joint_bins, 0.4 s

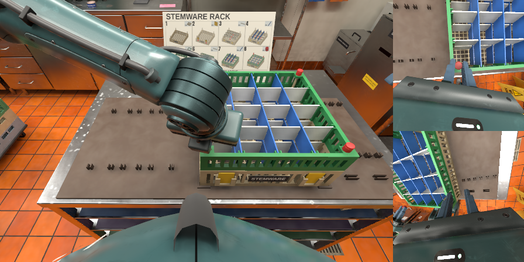R joints 114 65 -109 63 118 -97 0, 487 -464 249, 0 34 -94, -1 -94 -34, 28. L joints 114 13 -104 125 74 -73 101, 371 -27 196, 48 -13 -87, -27 -96 0, 16. Torso joints 466. Base. Head 0 48. Camera 108 -1 502, 67 0 -74, 0 -100 0

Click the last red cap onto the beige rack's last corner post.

128 128 128 128 128 128 128 65 125 124 125 128 123 128 133 1 128 128 128 128 128 128
